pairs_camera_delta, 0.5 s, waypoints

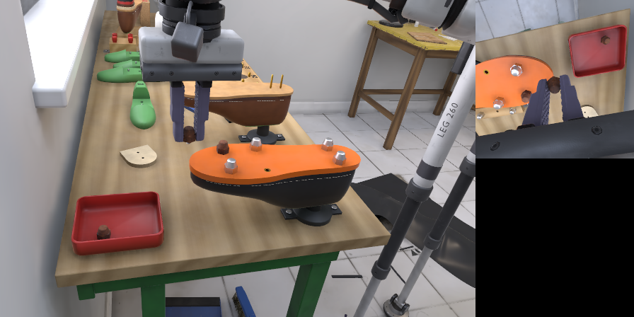R -62 -36 471, -10 85 52, -96 7 -29, 15. Camera 395, 10 -84 -53

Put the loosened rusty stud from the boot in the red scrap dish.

position x=-79 y=+52 z=+25 rotation rx=-1.0 ry=+7.0 rz=+4.6 grip=-8
